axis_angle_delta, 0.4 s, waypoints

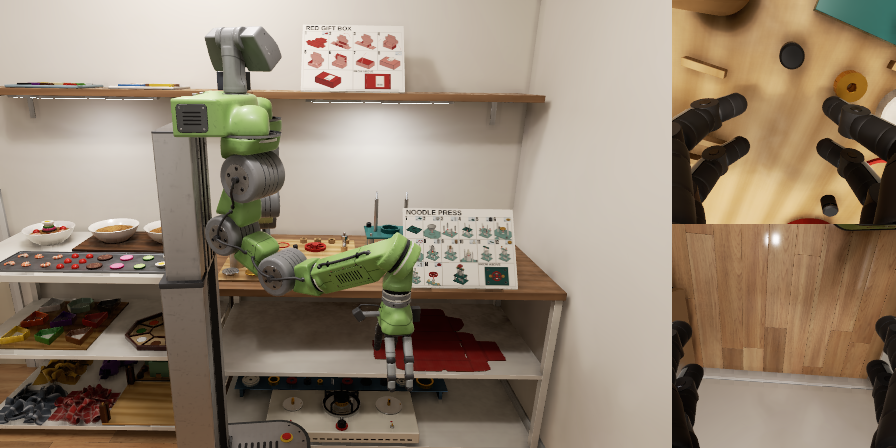R 378 -423 926, 0 0 -100, 0 100 0, 126, tips 18 -74 147, 18 74 147, -18 74 147, -18 -74 147. L 58 565 855, 0 0 -100, -19 98 0, 53, tips 18 35 146, 18 -34 146, -18 -35 147, -18 34 147. Base. Camera 150 -1282 1522, 11 95 -30, 99 -11 1

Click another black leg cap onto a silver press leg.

right position: 0.0 0.0 0.0; rotation: -0.81 0.59 -0.02 0.1
left position: -2.9 -0.4 -0.9; rotation: 0.00 0.03 -1.00 8.2; thumb: 0.0 0.0 0.0; index: 0.0 0.0 0.0; middle: 0.0 0.0 0.0; ring: 0.0 0.0 0.0
base: 0.0 0.0 0.0
